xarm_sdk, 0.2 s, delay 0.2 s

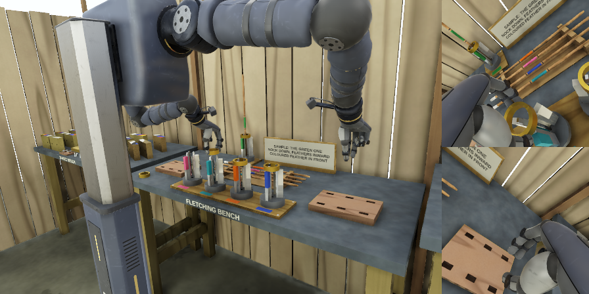R 449 -454 964, 0 0 -100, 100 7 0, 28, tips 15 26 124, 23 68 125, 7 69 126, -10 40 66, -22 39 59. L 345 37 942, 0 0 -100, -100 -7 0, 48, tips 16 -12 124, 24 -74 126, 6 -76 125, -10 -43 56, -22 -42 51. Base. Camera -421 -744 1221, 70 67 -24, 68 -73 -6
right.set_servo_cartesian([448.6, -454.2, 964.1, -180.0, 0.0, 93.8])
right.set_gripper_position(247)
right.move_thumb(14.6, 25.5, 124.1)
right.move_index(23.4, 68.1, 125.0)
right.move_middle(6.7, 68.7, 125.5)
right.move_ring(-9.7, 40.3, 65.9)
right.move_little(-21.7, 39.4, 59.3)
left.set_servo_cartesian([345.4, 36.9, 942.3, 180.0, 0.2, -86.2])
left.set_gripper_position(424)
left.move_thumb(16.1, -11.9, 124.2)
left.move_index(23.6, -74.1, 125.7)
left.move_middle(6.5, -75.5, 125.4)
left.move_ring(-10.3, -42.7, 56.1)
left.move_little(-22.0, -42.0, 50.5)
base.move(0.0, 0.0, 0.0)

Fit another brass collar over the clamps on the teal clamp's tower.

right.set_servo_cartesian([448.7, -454.1, 964.2, -180.0, 0.0, 93.8])
right.set_gripper_position(246)
right.move_thumb(14.7, 25.4, 124.1)
right.move_ring(-9.7, 40.4, 66.0)
right.move_little(-21.5, 39.4, 59.3)
left.set_servo_cartesian([346.7, 35.9, 926.1, 180.3, 0.2, -86.6])
left.set_gripper_position(295)
left.move_thumb(16.9, -24.8, 122.7)
left.move_index(22.8, -67.9, 124.7)
left.move_middle(6.4, -69.3, 124.0)
left.move_ring(-10.6, -42.2, 55.9)
left.move_little(-21.6, -42.1, 50.4)
